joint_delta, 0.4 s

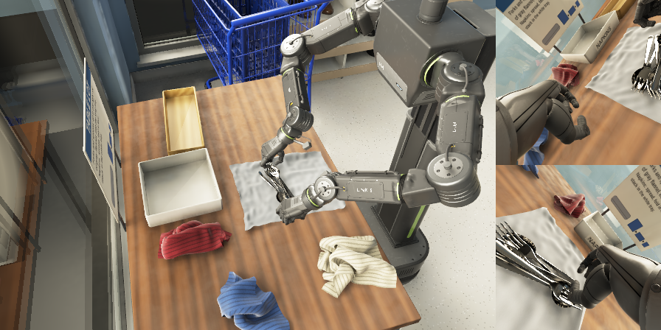R joints 61 18 -94 94 24 -72 80, 510 13 864, 1 -5 -100, 99 14 0, 8, tips 14 25 91, 15 54 92, 5 37 62, -9 34 55, -18 33 50. L joints 83 62 -114 103 48 -31 47, 525 265 902, 0 0 -100, -94 34 0, 9, tips 15 -24 90, 15 -55 91, 5 -37 62, -8 -34 56, -18 -33 50. Torso joints 796. Base. Camera 789 919 1906, -14 -66 -74, -97 24 -3

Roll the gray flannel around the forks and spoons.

R552645514548582605407499t500500500i500499500m500500500r500500500l501500499 L501501500501501500499501t500500500i500500500m500500501r500500500l500500500 B500500500
